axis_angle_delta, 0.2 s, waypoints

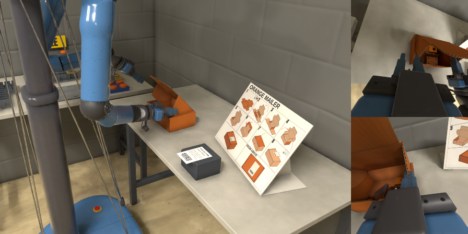R 436 -86 105, 99 3 -17, 3 -100 0, 2. L 386 175 186, 72 -14 -68, -5 -99 15, 24. Base. Camera -253 -1206 725, 47 76 -44, 86 -52 3

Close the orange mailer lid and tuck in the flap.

right position: 0.0 0.0 -0.1; rotation: 0.30 0.93 0.20 0.6; gripper: 0.0
left position: 0.3 -0.9 2.9; rotation: -0.59 0.65 -0.49 8.2
base: 0.0 0.0 0.0
